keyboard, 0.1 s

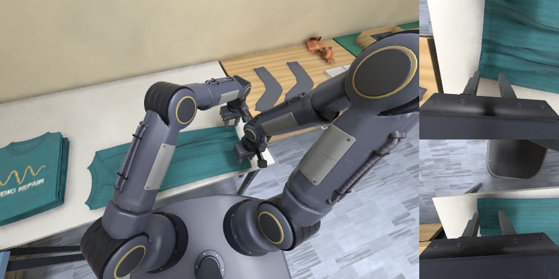R 148 640 292, 0 100 0, -95 0 -31, 40. L 102 639 468, -1 100 0, -95 -1 -31, 39. Base. Camera 689, 0 86 52, 100 0 0

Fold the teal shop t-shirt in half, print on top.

R> f4 s1 L> a1 f3
